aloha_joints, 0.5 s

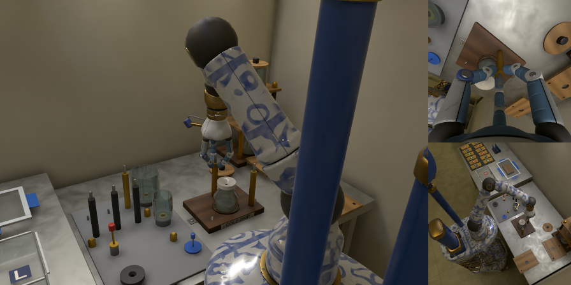R joints -30 39 -55 105 38 56 41, 500 -86 141, 0 0 -100, 12 -99 0, 12, tips 0 -13 146, 13 7 146, -12 6 146. Torso joints 519. Base. Camera -298 462 676, 75 -51 -43, -55 -84 3
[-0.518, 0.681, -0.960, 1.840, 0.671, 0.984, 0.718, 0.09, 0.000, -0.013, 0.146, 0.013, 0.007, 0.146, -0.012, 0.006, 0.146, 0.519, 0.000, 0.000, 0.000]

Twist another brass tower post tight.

[-0.641, 0.827, -1.181, 1.846, 0.867, 1.093, 1.674, 0.00, 0.000, -0.003, 0.140, -0.002, 0.001, 0.137, 0.002, -0.002, 0.138, 0.519, 0.000, 0.000, 0.000]
